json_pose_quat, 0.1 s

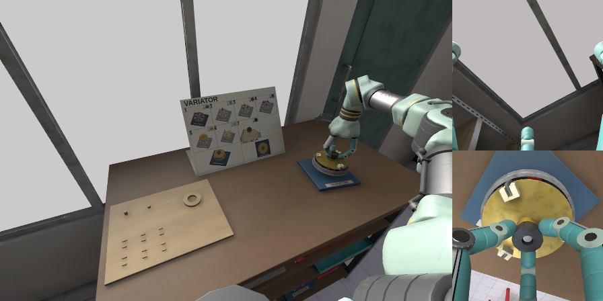R 411 -688 103, 0 0 -100, -17 -99 0, 29, tips 0 -23 146, 20 11 147, -19 12 147. L 398 390 413, 98 -20 -7, -21 -98 -5, 142, tips 0 82 147, 71 -41 147, -71 -41 147. Base. Head -30 36. Camera 100 -44 546, 70 -40 -59, -50 -87 0
{"right": {"position": [0.411, -0.688, 0.103], "rotation": [0.001, -0.996, 0.086, 0.001], "gripper": 0.029, "thumb": [0.000, -0.023, 0.146], "index": [0.020, 0.011, 0.147], "middle": [-0.019, 0.012, 0.147]}, "left": {"position": [0.398, 0.390, 0.413], "rotation": [0.051, 0.726, -0.094, 0.679], "gripper": 0.142, "thumb": [0.000, 0.082, 0.147], "index": [0.071, -0.041, 0.147], "middle": [-0.071, -0.041, 0.147]}, "base": [0.000, 0.000, 0.000], "head": [-0.519, 0.627]}

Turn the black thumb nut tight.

{"right": {"rotation": [0.000, -0.943, 0.333, 0.000], "gripper": 0.013, "thumb": [0.000, -0.012, 0.142], "index": [0.006, 0.004, 0.140], "middle": [-0.006, 0.002, 0.140]}, "left": {"rotation": [0.052, 0.726, -0.093, 0.680]}, "head": [-0.518, 0.627]}
